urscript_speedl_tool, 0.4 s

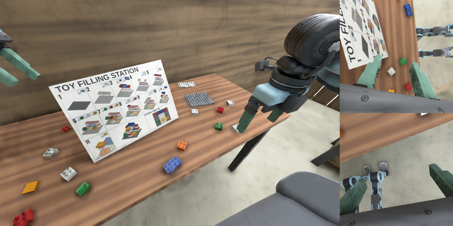R 255 253 240, 0 100 1, 94 0 34, 110. L -347 124 266, 54 83 -11, 15 -22 -96, 50. Base. Head -20 42. Camera 455, 0 67 74, 100 0 0

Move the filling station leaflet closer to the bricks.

speedl(in_tool([0.000, 0.000, 0.000, 0.00, 0.00, 0.00]), a=5) # right
rq_move(0) # right
speedl(in_tool([0.004, -0.098, -0.025, 0.15, 0.45, -1.06]), a=5) # left
rq_move(140) # left
set_base([0.000, 0.000, 0.000])
set_head([0.00, 0.00])
